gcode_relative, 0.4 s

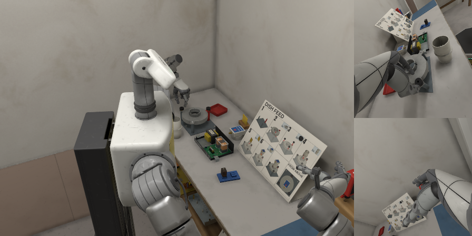R 579 -105 436, -7 97 -24, 99 4 -12, 104, tips 9 -10 133, 25 112 135, 7 113 135, -11 113 131. L 181 828 121, 0 0 -100, -74 67 0, 21, tips 14 -25 134, 16 -77 135, 7 -47 74, -11 -44 66. Base. Camera 145 -897 1165, 0 83 -55, 100 -3 -4

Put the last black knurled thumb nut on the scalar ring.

T1 G91 G1 X-0.3 Y-0.2 Z0.1
T2 G91 G1 X27.2 Y-38.6 Z60.8 A1.3 B-2.6 C1.3 S19.4
T2 M100 (thumb) -0.1 -1.2 0.5
T2 M100 (index) 0.0 2.3 0.0
T2 M100 (middle) -0.2 -0.2 3.6
T2 M100 (ring) 0.0 -0.2 2.7
M100 (base) -0.1 -0.2 0.0
